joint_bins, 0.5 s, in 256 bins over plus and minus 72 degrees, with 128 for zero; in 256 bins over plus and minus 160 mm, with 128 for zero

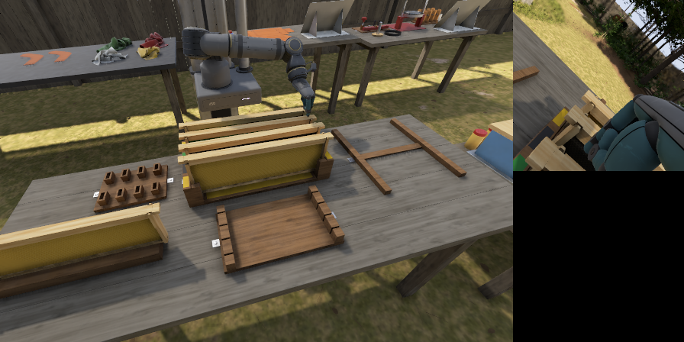R joints 22 72 87 108 59 -78 -86, 502 264 194, 16 5 -99, 99 0 16, 0, tips 18 37 67, 14 41 105, 5 36 63. Torso joints 575. Base. Camera 1164 -70 613, -71 16 -69, 24 97 -3

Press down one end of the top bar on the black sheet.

124 134 121 117 122 135 125 0 128 128 128 129 126 127 128 128 128 129 128 128 128
